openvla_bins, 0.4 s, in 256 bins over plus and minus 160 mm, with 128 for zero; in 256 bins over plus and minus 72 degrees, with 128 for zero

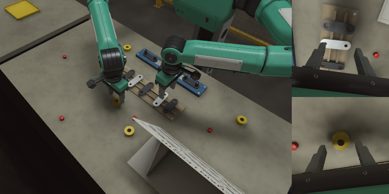R -125 -1 867, -4 60 80, -73 -56 39, 58. L 84 -24 809, -2 59 80, -68 58 -45, 58. Base. Camera 742, 2 -60 -80

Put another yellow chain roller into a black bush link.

127 140 145 128 128 128 135 128 128 128 128 128 128 135 128 128 128
